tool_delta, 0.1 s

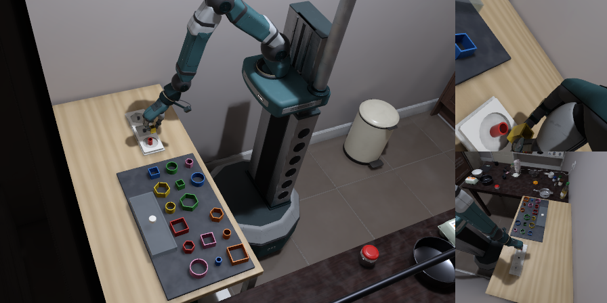R -139 1398 1384, -7 99 12, -85 0 -52, 8, tips 16 29 124, 16 60 126, 7 44 69. Base. Camera 2287, 9 73 67, 99 -12 0

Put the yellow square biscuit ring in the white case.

R453507526501499510492t499503499i501496499m500500500 B500500500
